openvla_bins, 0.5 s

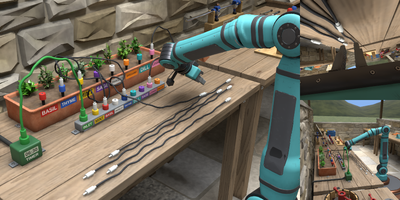R 214 -83 1593, 60 38 71, -60 -37 71, 19. Camera 1527, 1 -89 -46

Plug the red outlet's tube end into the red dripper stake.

129 133 129 129 129 128 44
